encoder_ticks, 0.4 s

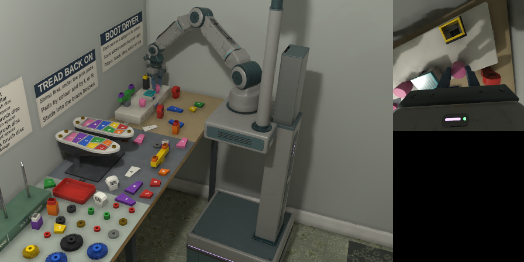R joints 28 57 17 81 -19 45 9, 637 -182 92, 1 0 -100, -24 -97 0, 35. Torso joints 586. Base. Camera -484 1774 1174, 35 -78 -52, -91 -42 3
2365,2693,2237,2966,1828,2561,2149,35,586,0,0,2048

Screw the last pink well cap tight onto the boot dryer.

2290,2685,2112,2964,1978,2545,2637,29,587,0,0,2048
